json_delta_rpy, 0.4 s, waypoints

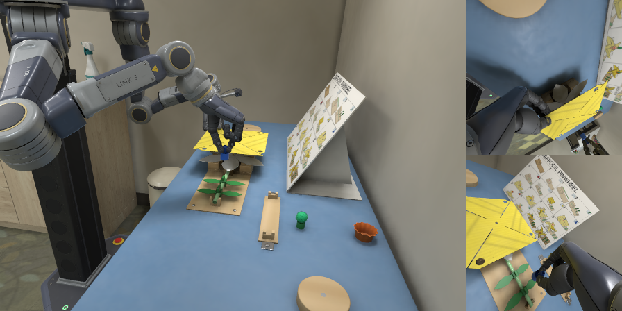R 493 -173 912, 0 0 -100, 90 44 0, 0, tips 15 35 124, 17 55 125, 6 44 67, -10 42 59, -21 40 54. L 417 102 865, 26 -97 1, -6 -1 100, 0, tips 15 -41 125, 24 -53 126, 6 -52 126, -10 -43 56, -22 -42 51. Base. Camera 617 -838 1182, -14 91 -39, 99 17 3

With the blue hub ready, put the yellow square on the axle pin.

{"right": {"position": {"x": 0.0, "y": 0.2, "z": 0.0}, "thumb": {"thumb_x": 0.6, "thumb_y": 5.1, "thumb_z": -1.3}, "index": {"index_x": 0.5, "index_y": -4.9, "index_z": -1.9}, "middle": {"middle_x": -0.1, "middle_y": -0.1, "middle_z": 0.6}, "ring": {"ring_x": -0.1, "ring_y": 0.1, "ring_z": -0.1}, "little": {"little_x": 0.2, "little_y": 0.0, "little_z": -0.1}}, "left": {"position": {"x": 0.4, "y": 0.4, "z": -11.9}, "rotation": {"roll": -0.2, "pitch": -0.1, "yaw": -0.3}, "thumb": {"thumb_x": 1.0, "thumb_y": -10.5, "thumb_z": -3.4}, "index": {"index_x": -1.1, "index_y": 4.9, "index_z": -1.8}, "middle": {"middle_x": -0.8, "middle_y": 5.0, "middle_z": -1.9}, "ring": {"ring_x": -0.1, "ring_y": -0.2, "ring_z": -0.3}, "little": {"little_x": 0.3, "little_y": 0.0, "little_z": 0.0}}}
